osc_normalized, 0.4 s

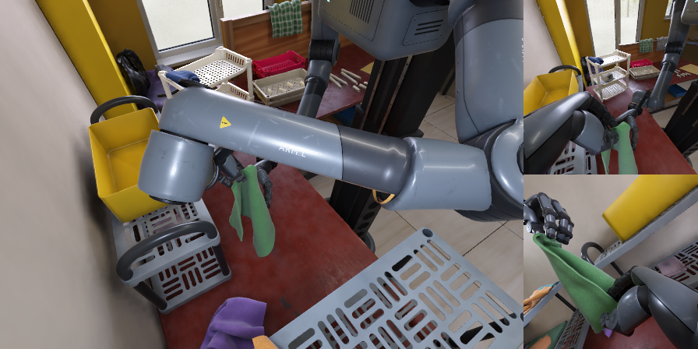R 398 167 190, 6 97 -22, 100 -6 0, 16, tips 17 28 123, 25 61 125, 6 61 125, -14 61 121. L 443 200 363, -51 -4 -86, -21 98 8, 1, tips 17 -41 122, 25 -58 124, 6 -58 124, -13 -53 121. Base. Camera 500 534 743, -19 -63 -75, -94 33 -3

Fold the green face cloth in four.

[0.012, 0.009, -0.001, 0.000, 0.000, 0.000, 0.94, 0.000, 0.033, 0.001, -0.010, -0.043, 0.001, 0.000, -0.038, 0.001, 0.003, -0.038, 0.001, 0.000, 0.000, 0.000, 0.000, 0.000, 0.000, 1.00, 0.000, 0.000, 0.000, 0.000, 0.000, 0.000, 0.000, 0.000, 0.000, 0.000, 0.000, 0.000, 0.000, 0.000, 0.000]
